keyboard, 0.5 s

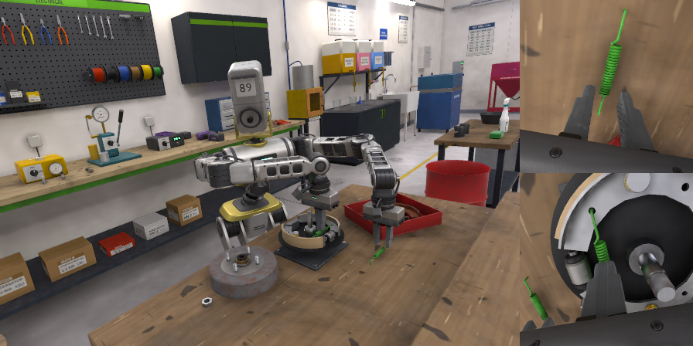R 150 468 914, 0 100 0, -70 0 71, 0. L 337 527 886, 0 100 0, -70 0 71, 26. Base. Camera 567, -3 28 96, 99 10 0

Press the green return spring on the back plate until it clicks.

R> d1 f22
